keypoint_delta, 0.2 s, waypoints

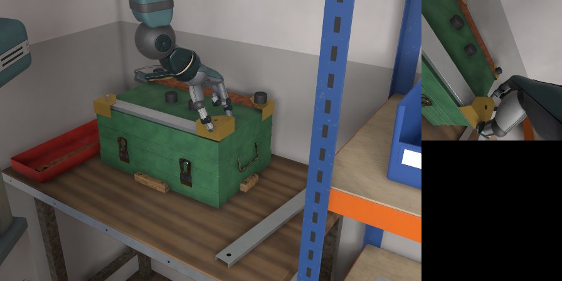R 16 422 921, 33 93 -18, 56 -4 82, 38, tips 15 11 124, 15 82 126, 6 45 65. Base. Camera 634, 0 46 89, 100 1 0

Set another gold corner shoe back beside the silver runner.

R499506499507501512491502487t500506500i500495500m500500500 B500500500
